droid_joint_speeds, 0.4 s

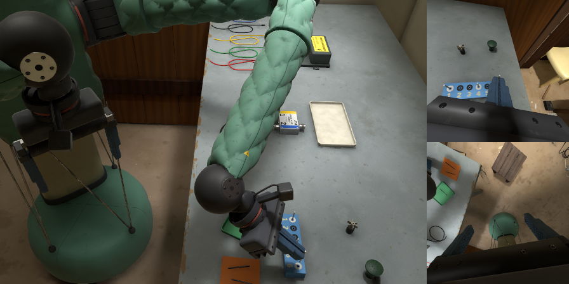R joints 111 34 -86 112 -68 98 -100, 640 -39 282, 0 0 -100, 0 -100 0, 110. L joints 111 37 -120 106 53 -84 111, 886 245 75, 60 46 -66, 60 -80 -1, 2. Torso joints 493. Camera 1074 -87 713, -58 41 -70, 58 81 0

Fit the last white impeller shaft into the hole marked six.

[0.00, 0.00, 0.00, 0.00, 0.00, 0.00, 0.00, 0.00, -0.03, -0.02, -0.04, 0.03, -0.16, -0.06, 0.12, 0.97, 0.000]
